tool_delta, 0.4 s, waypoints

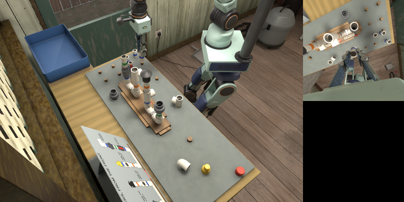R -58 661 821, 0 100 0, -46 -1 89, 25. Base. Camera 926, -1 79 61, 100 1 0

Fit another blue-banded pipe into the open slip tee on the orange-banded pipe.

R565433442500500500475 B500500500
